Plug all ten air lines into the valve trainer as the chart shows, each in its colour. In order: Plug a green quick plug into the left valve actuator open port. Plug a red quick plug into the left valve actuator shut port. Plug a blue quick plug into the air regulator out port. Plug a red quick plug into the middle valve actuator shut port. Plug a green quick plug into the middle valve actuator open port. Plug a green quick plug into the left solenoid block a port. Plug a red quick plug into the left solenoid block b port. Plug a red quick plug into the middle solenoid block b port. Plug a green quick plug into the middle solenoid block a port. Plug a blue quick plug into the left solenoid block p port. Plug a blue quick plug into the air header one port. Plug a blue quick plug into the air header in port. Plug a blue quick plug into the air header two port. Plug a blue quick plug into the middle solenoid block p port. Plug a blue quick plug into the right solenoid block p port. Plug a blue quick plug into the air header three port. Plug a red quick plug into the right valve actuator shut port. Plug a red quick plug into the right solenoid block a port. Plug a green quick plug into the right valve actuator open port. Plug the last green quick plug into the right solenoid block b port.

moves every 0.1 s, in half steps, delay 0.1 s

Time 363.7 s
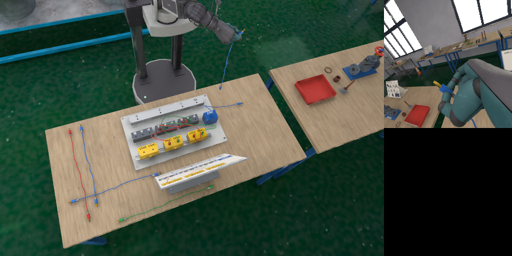C565 R579726483583546531537497407000t519536604i519559604m507533570r492529564l483531557e519719513

R592518537
R589518536500500500500
R577518532
R560516525
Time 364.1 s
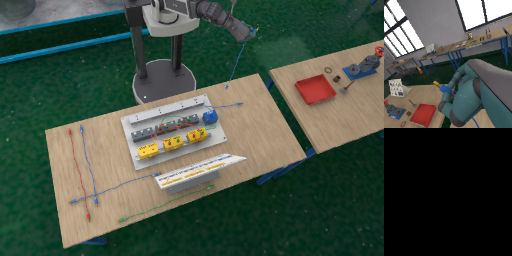C565 R598729491583546532537497407000t519536604i519559604m507533570r492529564l483531557e534722519

R534510513
R511504502
Rt499504495i501496499l501500500
Rt498501497i500497499
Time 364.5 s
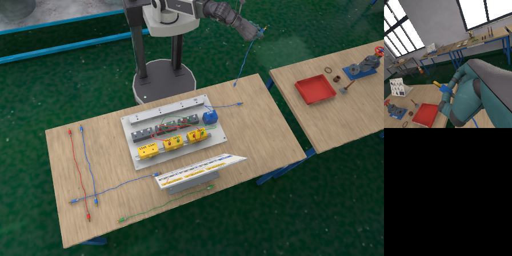C565 R605731494583546532537497407000t519536604i519559604m507533570r492529564l483531557e537723521

Rm500500501l501500501
Rm500500502r499500500l501500502
hold
R496498495
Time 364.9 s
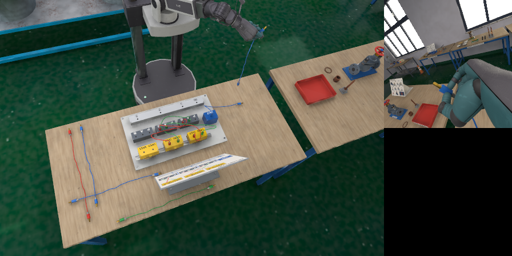C565 R605731494583546532537497407000t518535603i519559604m507533571r492529564l483531557e537723521

hold
hold
hold
hold
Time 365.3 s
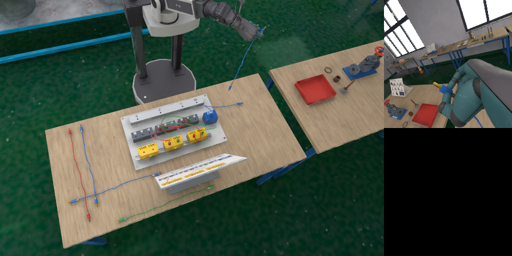C565 R604731494583545532537497407000t518535603i519559604m507533572r492529565l483531558e537723521

hold
hold
hold
hold
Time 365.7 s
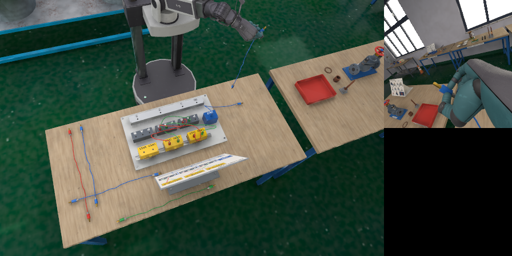C565 R604731494583546532537497407000t518535603i519559604m507533572r492529565l483531558e537723521

hold
hold
hold
hold
